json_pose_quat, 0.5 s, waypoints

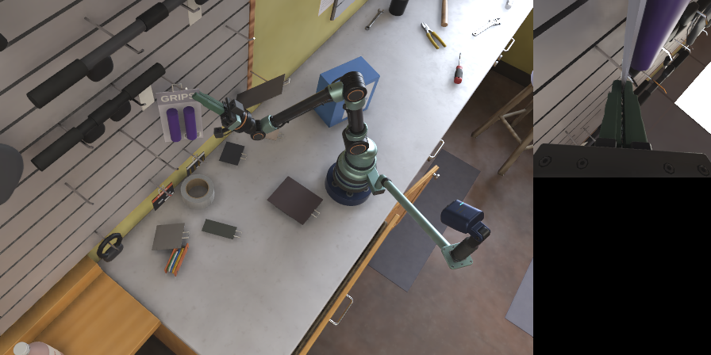R 515 -78 544, 69 -10 71, 6 99 9, 1. Camera 598 712 1448, -18 -48 -86, -96 26 6
{"arm": {"position": [0.515, -0.078, 0.544], "rotation": [0.925, 0.052, 0.376, -0.012], "gripper": 0.001}}

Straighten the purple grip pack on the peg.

{"arm": {"position": [0.513, -0.080, 0.537], "rotation": [0.925, 0.052, 0.377, -0.011], "gripper": 0.028}}
